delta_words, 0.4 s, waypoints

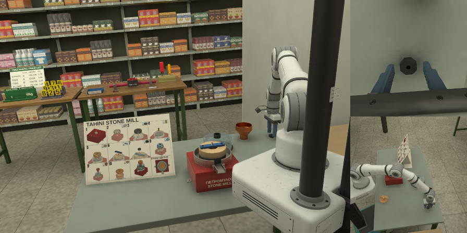R 511 618 1407, 0 100 0, -13 0 99, 51. Base. Camera 648, -3 32 95, 100 8 0

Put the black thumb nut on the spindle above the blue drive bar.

R down 12 tipaway 0 B500500500
